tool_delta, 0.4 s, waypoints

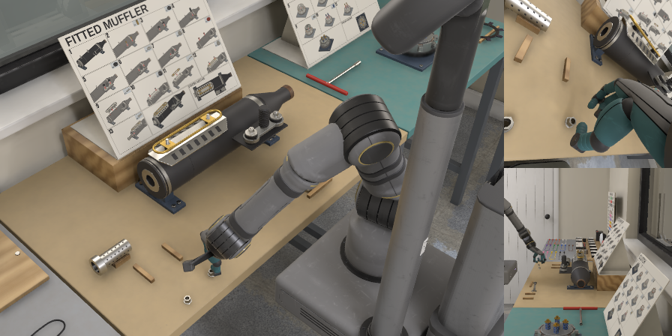R -83 975 819, 0 100 0, -30 0 96, 16, tips 14 20 90, 14 60 92, 5 37 63. Base. Camera 1828, 0 66 75, 100 0 0

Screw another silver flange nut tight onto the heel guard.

R500500533500500500501t500501499i500500499m499500499 B500500500
